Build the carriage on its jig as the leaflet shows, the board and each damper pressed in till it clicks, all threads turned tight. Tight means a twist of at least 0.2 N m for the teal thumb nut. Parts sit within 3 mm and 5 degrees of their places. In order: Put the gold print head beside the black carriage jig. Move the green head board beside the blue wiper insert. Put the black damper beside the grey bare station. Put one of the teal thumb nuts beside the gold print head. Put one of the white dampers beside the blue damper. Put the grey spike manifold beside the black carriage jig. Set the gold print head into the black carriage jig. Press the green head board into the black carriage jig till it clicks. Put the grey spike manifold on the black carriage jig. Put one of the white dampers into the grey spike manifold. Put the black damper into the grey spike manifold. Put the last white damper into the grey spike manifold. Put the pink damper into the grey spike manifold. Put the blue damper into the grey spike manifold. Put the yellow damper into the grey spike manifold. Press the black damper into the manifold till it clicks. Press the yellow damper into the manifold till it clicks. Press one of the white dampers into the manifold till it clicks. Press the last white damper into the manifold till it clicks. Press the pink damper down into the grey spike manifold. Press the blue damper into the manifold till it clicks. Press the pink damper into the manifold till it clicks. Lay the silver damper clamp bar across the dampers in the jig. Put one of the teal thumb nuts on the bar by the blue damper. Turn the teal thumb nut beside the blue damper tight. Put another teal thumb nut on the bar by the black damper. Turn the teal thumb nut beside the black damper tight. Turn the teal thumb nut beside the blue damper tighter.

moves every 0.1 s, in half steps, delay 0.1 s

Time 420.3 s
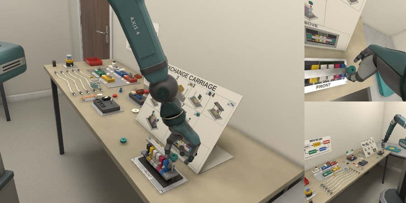C526 R528615392477597502597523493032t513514625i515576625m506544574e464483393

R522500516t502504500
R526500507t502506500
R527500497t501509499
R523500488499500498500t499510499
R518498479499502498500t496511499
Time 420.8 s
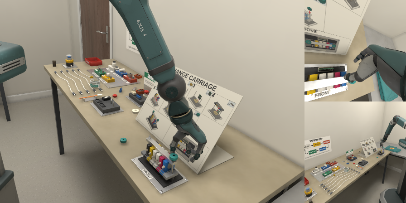C526 R533615394477597501597523494032t521513625i515576625m506544574e465486394

R507500474500504500500t493508499
R497502473t489505499
R485502476500502500500t489500500
R478502484t491495500
R472502494t494492501
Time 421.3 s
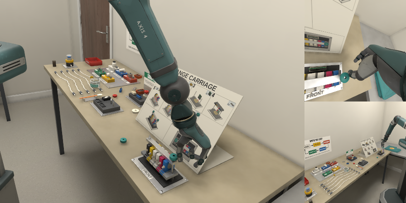C526 R533615387477597503597523490019t512526623i515576625m506544574e465486390

R473502503t498491501
R477502512t501491501
R484500520500496500500t504492501
R492500524500494500500t506494501
R503500527500494500500t508496501
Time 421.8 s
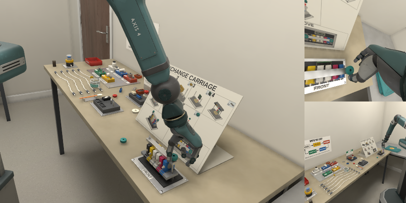C526 R528615390477597502597523492030t508515624i515576625m506544574e464484391

R512500523500496500500t507500501
R520500516t506503500
R523500507500498500500t504505500
R525500498t502507500
R521500489499502498500t499507500
